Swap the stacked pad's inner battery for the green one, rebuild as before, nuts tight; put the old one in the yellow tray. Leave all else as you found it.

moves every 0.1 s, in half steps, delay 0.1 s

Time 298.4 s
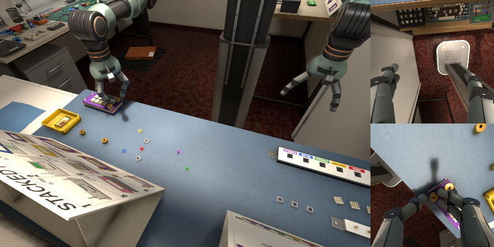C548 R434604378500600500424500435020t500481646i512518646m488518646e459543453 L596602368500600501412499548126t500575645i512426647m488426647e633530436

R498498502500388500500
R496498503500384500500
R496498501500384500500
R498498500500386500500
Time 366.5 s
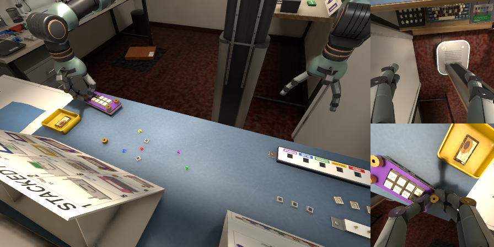C548 R404606383500600500400500497006t500489645i512513646m488512647e440533451 L596602368500600501412499548126t500575645i512426647m488426647e633530436

R500498498500610500500t500512494i500491496m500490496
R500498498500610500500t500513494i500490496m500489496
R498498498500606500500
R498498498500606500500
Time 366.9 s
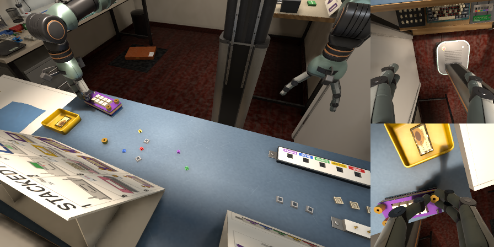C548 R404606382500600500431500572006t500489645i512513646m488511646e441533451 L596602368500600501412499548126t500575645i512426647m488426647e633530436

R498498500500582500500t500511495i500492497m500491496
R500498500500542500500t500510495i500493497m500492496
Rt500509496i500494498m500493497
hold
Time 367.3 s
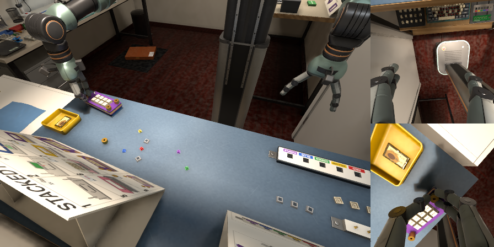C548 R403606382501600500472500596006t500489645i512513646m488512646e440533450 L596602368500600501412499548126t500575645i512426647m488426647e633530436

hold
Rt500504499i500497499m500496499
Rt500500499i500499500m500499500
R500496502t500499500i500501500m500501500
Rt500497500i500503500m500503500
R502498500t500497500i500504500m500504500
Rt500497500i500504500
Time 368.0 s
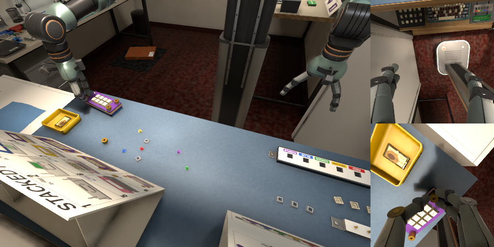C548 R403606382501600500471500596010t500486645i512514646m488513647e440533450 L596602368500600501412499548126t500575645i512426647m488426647e633530436

Ri500501500m500503500
Rt500498500
Rt500498500
Rt500498500i500501500
R502496502500494500500t500498500
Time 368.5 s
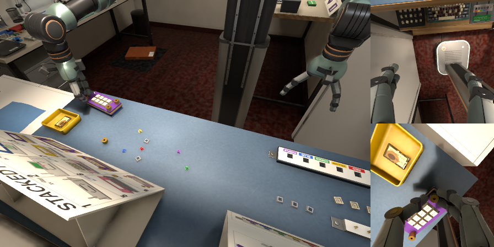C548 R403606382500600500471500596017t500483645i512517646m488517647e440533450 L596602368500600501412499548126t500575645i512426647m488426647e633530436

R502492502500484500500
R502490502500458502500
R502490502500418502500
R505492503500394500500
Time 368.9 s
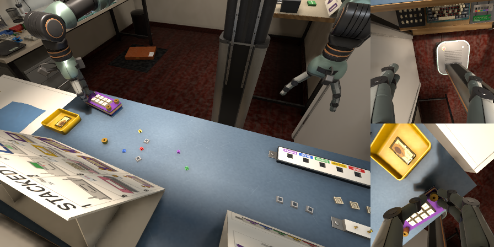C548 R403605382500600500449500586020t500481645i512518646m488518647e440533451 L596602368500600501412499548126t500575645i512426647m488426647e633530436

R505496503500388500500
R503498504500384500500
R503498504500386500500
R501498504500386500500
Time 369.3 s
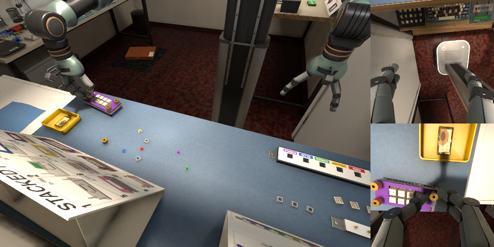C548 R404605382500600500402500518020t500481645i512518646m488518647e440532452 L596602368500600501412499548126t500575645i512426647m488426647e633530436

R501498504500384500500
R501498504500386500500
R501498504500384500500
R498498502500386500500
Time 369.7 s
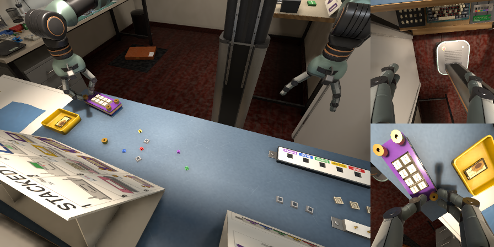C548 R404605383500600500422500437020t500481645i512518646m488518647e439532452 L596602368500600501412499548126t500575645i512426647m488426647e633530436

R498498502500384500500
R498498502500388500500
R498498502500384500500
R498498500500384500500
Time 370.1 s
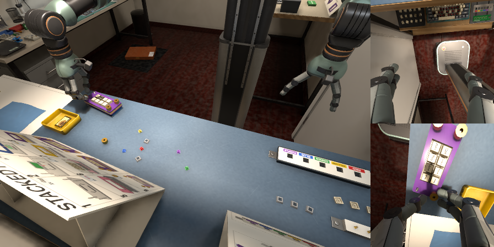C548 R403605383500600500498500400020t500481645i512518646m488518647e439531453 L596602368500600501412499548126t500575645i512426647m488426647e633530436

R498498498500384500500
R500498498500388500500
R500498498500388500500
R500498498498386500500
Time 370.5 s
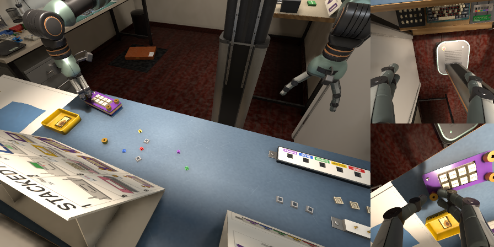C548 R402605383500600500575500434020t500481645i512518646m488518647e439531452 L596602368500600501412499548126t500575645i512426647m488426647e633530436

R500498498498384500500
R500498498500386502500
R501498496500386502500
R504498497500386500500
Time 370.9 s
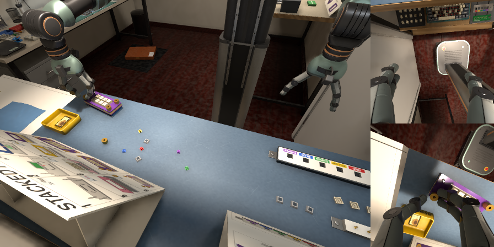C548 R402605382500600500599500515020t500481645i512518646m488518647e439532451 L596602368500600501412499548126t500575645i512426647m488426647e633530436

R504500497500386500500
R504504499500414500500
R504508499500456500500
R502508500
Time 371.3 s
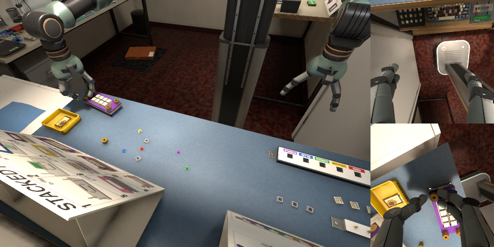C548 R402605382500600500565500576020t500481645i512518646m488518647e439532450 L596602368500600501412499548126t500575645i512426647m488426647e633530436

hold
hold
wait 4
R500496502
hold
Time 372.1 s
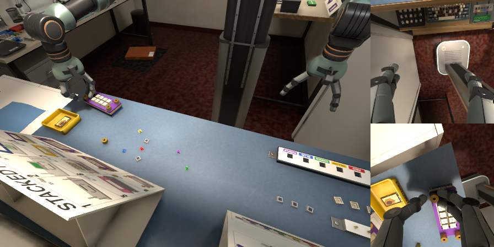C548 R402606382500600500564500577020t500481645i512518646m488518647e440533450 L596602368500600501412499548126t500575645i512426647m488426647e633530436

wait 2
Rt500505500i500496500m500495500
hold
Rt500505500i500496500m500495500
Rt500505500i500496500m500499500
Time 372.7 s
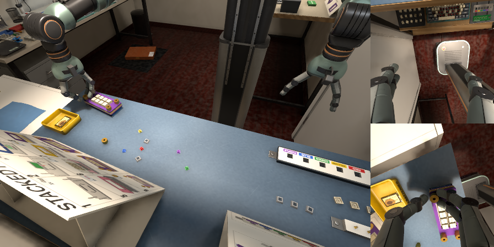C548 R402606382500600500564500577014t500484645i512516646m488515647e440533450 L596602368500600501412499548126t500575645i512426647m488426647e633530436

Rt500505500i500496500
Rt500505500i500496500
Rt500502499i500499500m500496499
Rt500507496i500495498m500491497
Rt500512493i500490495m500487495
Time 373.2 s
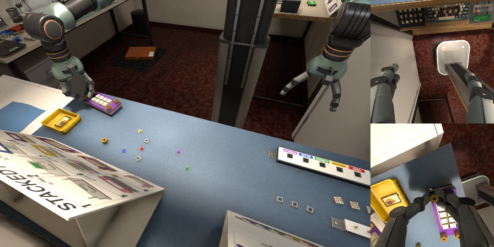C548 R402606382500600500564500577008t500488646i512513647m488514647e440533450 L596602368500600501412499548126t500575645i512426647m488426647e633530436

Rt500514493i500489495m500487495
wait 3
R502498500
R500498500498524500500
R500498502498568500500
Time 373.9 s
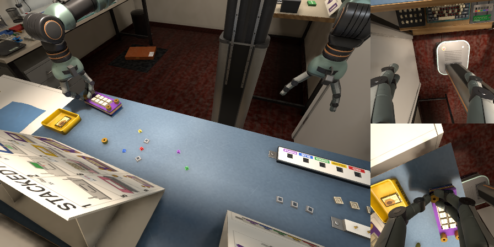C548 R402606382500600500566500575006t500489645i512511646m488513647e440533450 L596602368500600501412499548126t500575645i512426647m488426647e633530436

R500498502500598500500
R500498502502608500500
R501498504500610500500
R501498504500610500500
